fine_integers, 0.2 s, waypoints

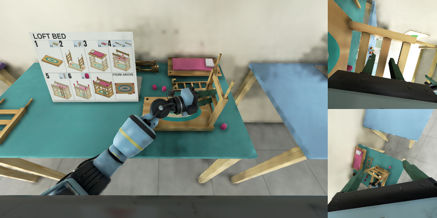R 424 -365 409, 46 -12 -88, -78 -53 -34, 110. L 549 -182 123, 30 -95 0, 0 0 100, 38. Base. Head 0 53. Camera 201 0 505, 60 0 -80, 0 -100 0
42383,-36522,40931,-25392,14518,-7087,11000,54902,-18158,12321,15563,2409,2412,3803,0,0,0,11,9244

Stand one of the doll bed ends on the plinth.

42380,-36524,40938,-25391,14519,-7088,11000,54905,-18157,12401,15556,2385,2439,4014,-3,-2,0,27,9237
